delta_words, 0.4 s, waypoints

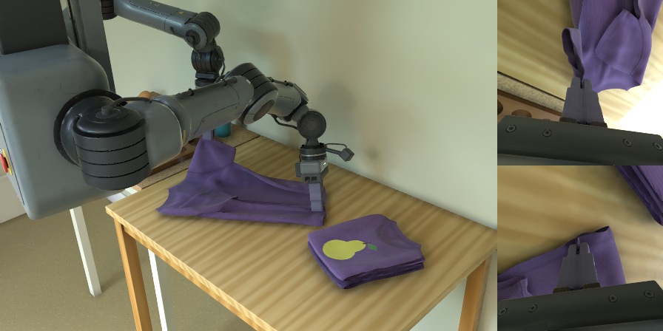R 133 754 1166, 5 95 -30, -31 -27 -91, 3. L -143 633 1359, -6 99 -16, -38 -17 -91, 3. Base. Camera 777, -3 47 88, 100 5 0

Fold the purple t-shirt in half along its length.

R right 1 down 1 away 4 tipaway 2 ccw 1 tipright 1 open 25 L right 0 open 1 B500500500
